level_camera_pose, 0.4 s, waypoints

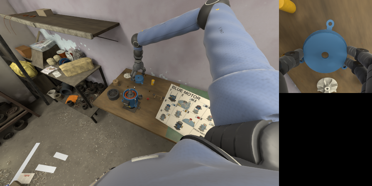R -13 628 747, 0 100 1, -78 0 -63, 94, tips 0 -61 177, 15 56 178, -15 55 178. Base. Head -20 49. Camera 712, 0 76 65, 100 0 0
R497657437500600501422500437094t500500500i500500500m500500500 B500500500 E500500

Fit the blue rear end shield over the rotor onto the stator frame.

R491631412500600500423500436079t500528497i500478498m500477498
